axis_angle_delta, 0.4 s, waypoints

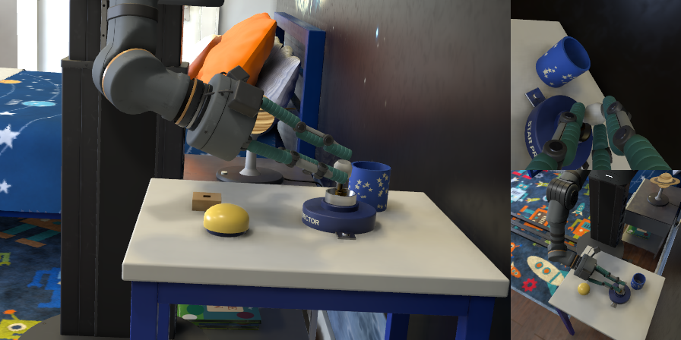R 549 356 77, -13 92 -37, -20 34 92, 26. Camera 1524 187 308, -97 6 -24, 5 100 7

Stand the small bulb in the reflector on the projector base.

position: 0.2 0.4 -0.2; rotation: -0.66 0.53 0.53 0.2; gripper: 2.0
